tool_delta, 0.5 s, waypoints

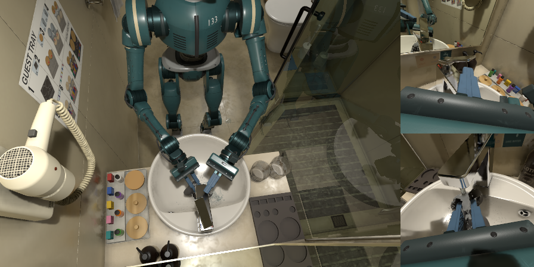R 19 983 210, 53 49 -69, -79 0 -61, 15. L 53 850 175, -56 20 -81, -82 -1 57, 0. Base. Camera 1912, 3 91 42, 100 -3 0

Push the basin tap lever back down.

R500500500501500500493 L542478530500500500500 B500500500
